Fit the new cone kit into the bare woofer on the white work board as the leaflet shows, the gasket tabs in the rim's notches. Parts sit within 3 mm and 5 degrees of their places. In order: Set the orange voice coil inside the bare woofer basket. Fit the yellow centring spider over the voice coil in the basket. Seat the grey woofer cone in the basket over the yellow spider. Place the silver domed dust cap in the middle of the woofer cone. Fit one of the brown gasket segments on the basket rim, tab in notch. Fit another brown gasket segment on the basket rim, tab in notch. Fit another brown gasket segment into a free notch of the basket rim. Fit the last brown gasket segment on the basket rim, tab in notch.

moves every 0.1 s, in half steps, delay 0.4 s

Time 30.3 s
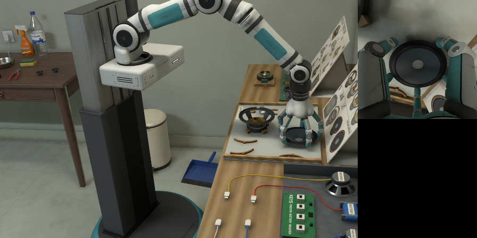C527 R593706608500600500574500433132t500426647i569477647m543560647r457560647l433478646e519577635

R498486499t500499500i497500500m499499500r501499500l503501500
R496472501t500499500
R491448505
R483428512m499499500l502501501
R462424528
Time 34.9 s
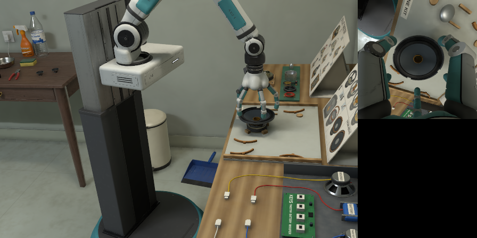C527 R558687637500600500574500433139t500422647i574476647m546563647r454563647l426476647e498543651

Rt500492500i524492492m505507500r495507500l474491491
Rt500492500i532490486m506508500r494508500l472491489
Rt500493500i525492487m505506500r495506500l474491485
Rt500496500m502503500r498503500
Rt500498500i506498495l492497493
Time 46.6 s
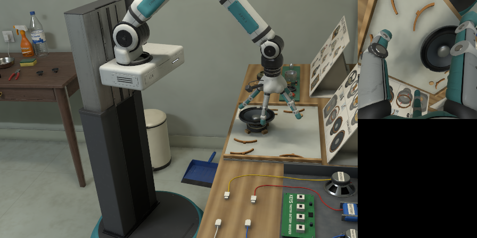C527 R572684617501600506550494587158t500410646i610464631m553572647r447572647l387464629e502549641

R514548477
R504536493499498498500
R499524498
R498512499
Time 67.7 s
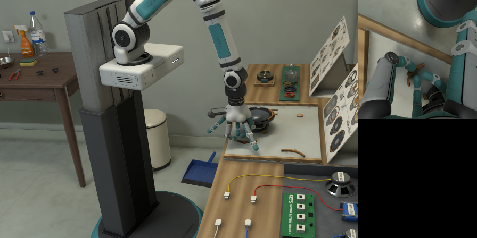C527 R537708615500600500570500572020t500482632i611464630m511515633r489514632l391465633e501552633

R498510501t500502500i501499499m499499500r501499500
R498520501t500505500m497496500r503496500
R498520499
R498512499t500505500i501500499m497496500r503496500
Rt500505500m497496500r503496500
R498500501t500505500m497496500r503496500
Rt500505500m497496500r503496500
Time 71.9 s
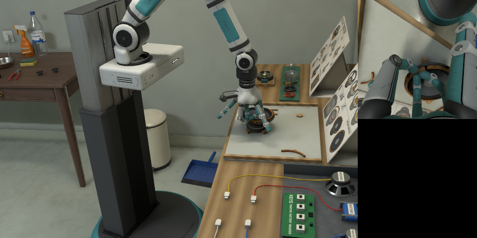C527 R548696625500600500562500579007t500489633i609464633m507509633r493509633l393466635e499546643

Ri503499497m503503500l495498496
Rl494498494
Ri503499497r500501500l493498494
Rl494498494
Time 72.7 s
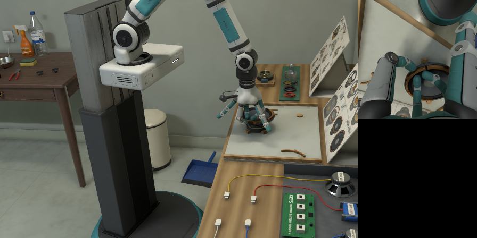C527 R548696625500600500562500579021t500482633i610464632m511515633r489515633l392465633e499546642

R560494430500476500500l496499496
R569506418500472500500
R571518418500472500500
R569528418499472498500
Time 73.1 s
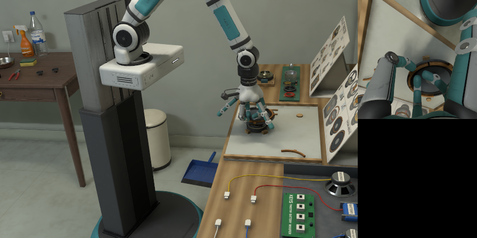C527 R550693622500600500559500581021t500482633i613463629m511515633r489515633l390464632e498545642

R564536427499474498500l497499497
R552542438499478498500
R537542456499484498500l496499496
R521536473498492499500
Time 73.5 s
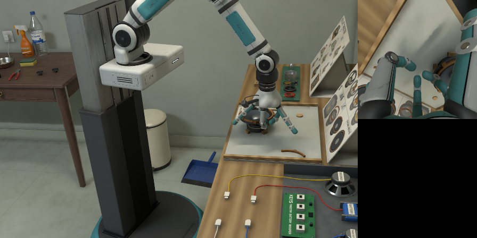C527 R565694605499600500542500591021t500482633i613464629m511515633r489515633l390464632e504555634

R509526489498496499500
R501518498
R498512501
hold
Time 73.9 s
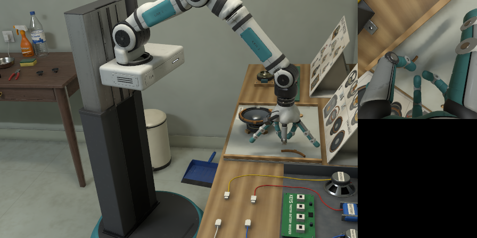C527 R577703591500600501526499597021t500482633i613464629m511515633r489515633l390464631e512570626

hold
hold
hold
hold
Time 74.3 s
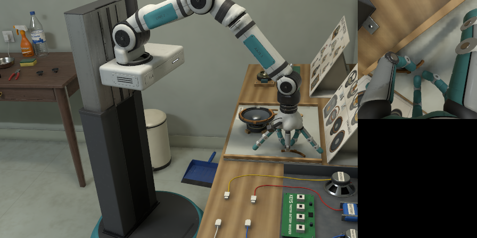C527 R579708590500600500524500597021t500482633i613464629m511515633r489515633l389464631e514575625

R498510499500498500500t500504500m497497500r502497500l498499498
R499520496500494500500t500505500m496496500r503496500
R499520496t500505500m496496500r503496500
R498512499t500505500m497495500r503496500
R498504501t500505500m497495500r503496500
Rt500505500m497495500r503496500
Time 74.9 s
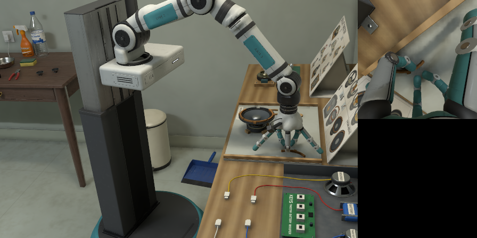C527 R579709590500600500523500597019t500483633i613464629m511514633r490514633l389464631e514575625

Rt500501500m497497500r504495500
Rt500502498i499500501m498499498r502499498l499500499
Ri496501503l501500501
R496500499i495501505
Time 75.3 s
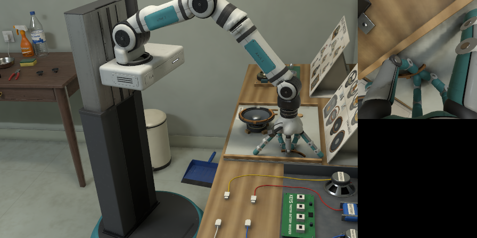C527 R579712590500600500522500598007t500489633i613464629m507509633r493509633l389464631e515578624

R496488499i495501504l501500501
R495472504i496501503l501500501
R491448519500496500500
R483432541502494499500
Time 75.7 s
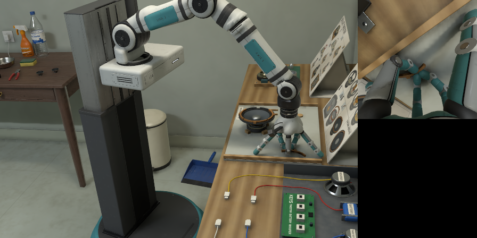C527 R579712590500600500522500598005t500490633i612464630m507508633r493508633l389464631e515578624

R474430566500490500500
R465440586500486500500
R460452598500484500500
R459460600501484502500i500500501
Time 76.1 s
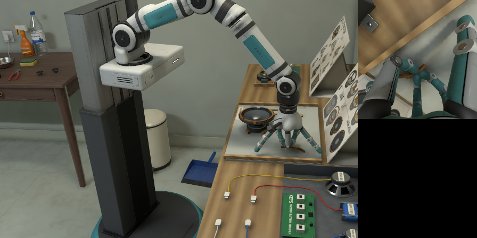C527 R578707591500600500520500598005t500490633i606465635m507508633r493509633l390464632e513573626

R460468602502484501500
R460476602502484501500
R458482604500484500500i501500499l501500501
R458488604500484500500i502499498
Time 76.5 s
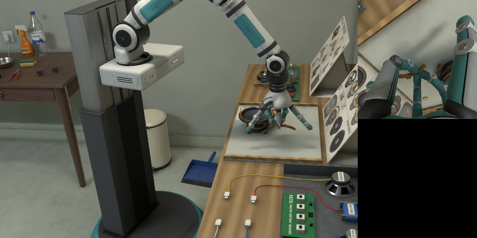C527 R572694609501600499511501599005t500490633i606465635m507508633r493509633l391464632e507556636

R462498595502484501500
R466508581502486501500i499500500
R476518558502490499500
R485522534i498501501
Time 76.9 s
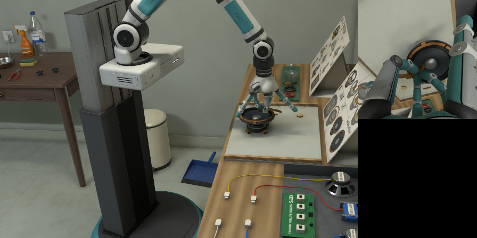C527 R564688632500600499499501600005t500490633i606465635m507508633r493509633l391464632e501546648

R492520515
R495516504
R496508499500498500500
hold
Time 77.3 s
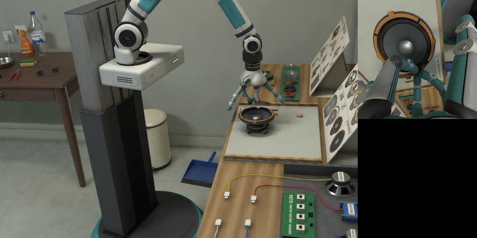C527 R557690650500600500488500599005t500490633i606465635m507508633r493509633l391464633e499543657

R498498501500500500500
hold
hold
hold
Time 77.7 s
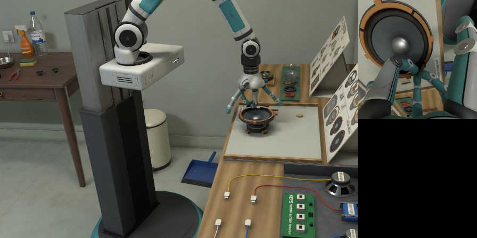C527 R556694652500600500488500599005t500490633i605466635m507508633r493509633l391464633e501545658

R499502498500504500500
R500508500500508500500
R500510500
R498506501
hold
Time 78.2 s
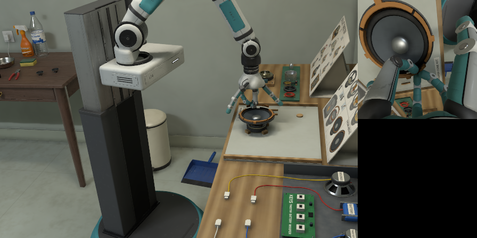C527 R556694652500600500488500599005t500490633i605466635m507508633r493509633l391464633e502545658

hold
hold
Rt500501499m499499499r501499499
Rt500500501m500499500r500499500
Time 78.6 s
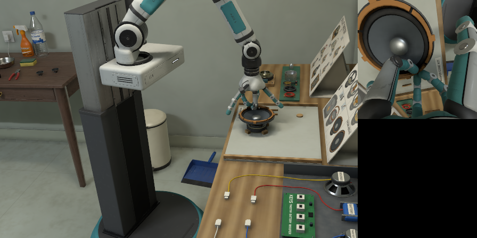C527 R556696652500600500491500600005t500490633i605466635m507508633r493509633l391464633e503546658

Rt500499500m500501500r500501500
Rm501501500r499501500
Rt500499499
Rt500498500m501502500r499502500
Rt500495500m503504500r497504500
Rt500493500i504499497m503506500r497505500l498499498
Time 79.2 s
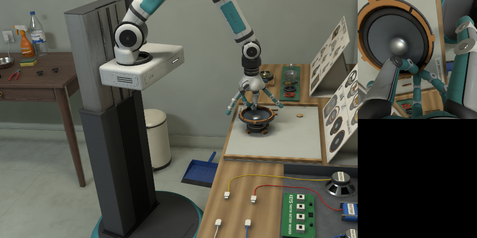C527 R556696652500600500491500600006t500489634i605466635m507509634r493509634l391464633e503546658

Ri505498496m503504499r498504499l497499497
Ri505498496m501502499l497499497
Ri504499497l496499497
Ri503499498
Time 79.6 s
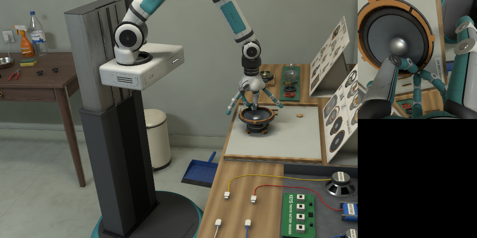C527 R556696652500600500491500600012t500487633i605466635m509511633r491511633l391464633e503546658

hold
hold
R498484499t500497500m502503500r498502500
R498464499t500493500m504506500r496505500
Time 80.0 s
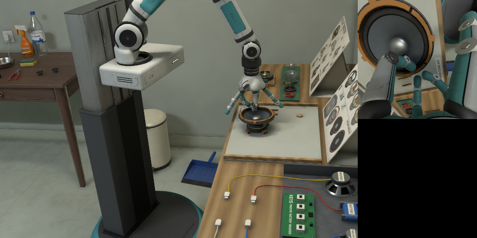C527 R556696652500600500491500600021t500481633i611464631m511515632r489515632l390464632e503546658

R498438492t500491499m506508500r494508500
R499420484t500490500m507509501r493509501
R501422475t500489505m507509505r493509505
R501436470t500489509m507510509r493509509
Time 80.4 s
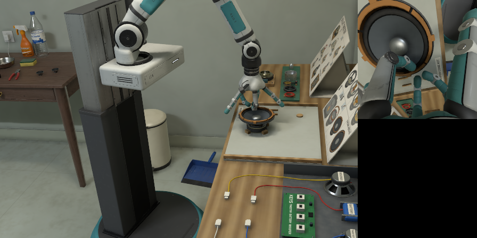C527 R557695652500600500491500600022t500481633i613463629m511515632r489516632l387463629e502546658

R501452477t500490510m506509510r494508510
R500466487t500491508m506509509r493509509
R499478496t500491505m506509506r494509506
R498486499t500490503m506509503r494509503
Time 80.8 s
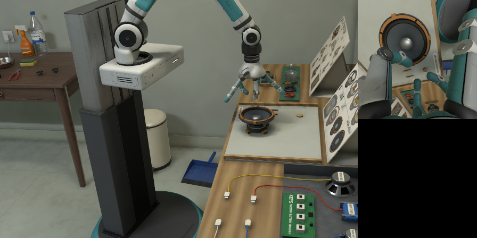C527 R557680649500600500491500600047t500468634i613463629m519525634r482525634l387463629e493538657

R498492499t500489501m507509501r494509501
R498496499t500489500m507509500r493510500
Rt500489500m506509500r493509500
Rt500492500
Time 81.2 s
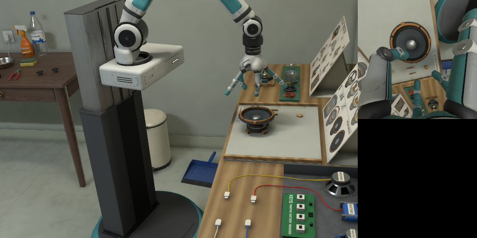C527 R557672646500600500491500600075t500455646i613463629m527537646r473537646l387463629e488535657

hold
hold
hold
hold
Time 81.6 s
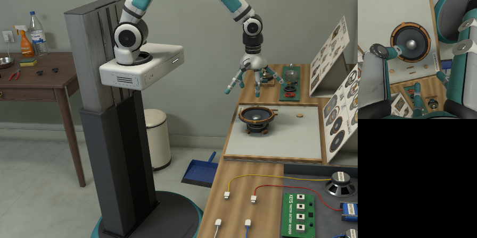C527 R557671646500600500491500600102t500441647i613463629m535548647r465548647l387463629e488535657

hold
hold
hold
hold
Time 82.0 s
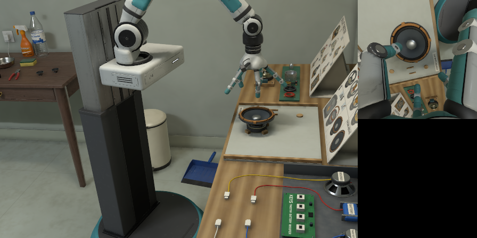C527 R557671646500600500491500600110t500437647i613463629m536551647r463551647l387463629e488535657

hold
hold
hold
hold
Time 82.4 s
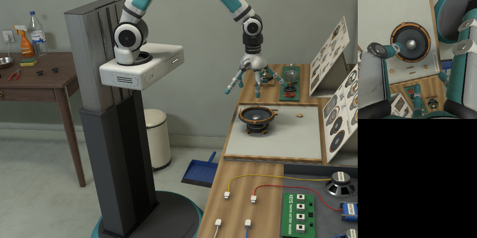C527 R557671646500600500491500600110t500437647i613463629m536551647r463551647l387463629e488535657

done
